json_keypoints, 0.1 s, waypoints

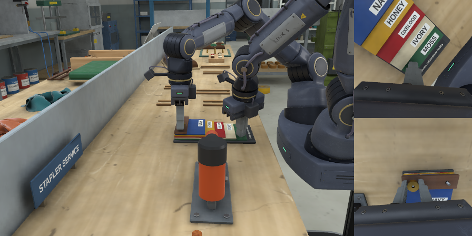R 503 143 52, 1 0 -100, 7 -100 0, 25. L 326 139 27, 1 -26 -97, -82 -56 15, 0. Base. Camera 415 1030 388, 10 -94 -34, -99 -10 -2
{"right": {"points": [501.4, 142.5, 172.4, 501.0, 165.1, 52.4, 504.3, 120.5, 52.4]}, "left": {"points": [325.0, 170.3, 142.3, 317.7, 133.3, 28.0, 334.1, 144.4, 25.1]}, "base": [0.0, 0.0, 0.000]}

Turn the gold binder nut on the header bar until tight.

{"right": {"points": [499.0, 142.9, 172.4, 511.6, 152.1, 52.3, 485.8, 132.7, 52.5]}, "left": {"points": [325.1, 170.2, 136.6, 317.9, 133.0, 22.3, 334.4, 144.3, 19.4]}, "base": [-0.1, 0.2, 0.000]}
